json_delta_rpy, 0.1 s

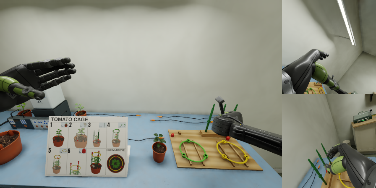R 465 -624 1080, 76 -43 -49, -40 -90 17, 25, tips 14 32 124, 23 72 125, 6 71 125, -10 40 66, -21 39 60. L 400 74 1380, -33 -94 7, -90 29 -34, 96, tips 15 12 123, 21 -106 124, 4 -106 125, -13 -107 122, -28 -104 102. Base. Head -18 25. Camera 110 -31 1451, 86 -28 -43, -31 -95 0

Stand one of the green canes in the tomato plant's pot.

{"right": {"position": {"x": 1.1, "y": -14.9, "z": -1.8}, "rotation": {"roll": 1.0, "pitch": -1.0, "yaw": -1.1}, "grip": 0.33}}
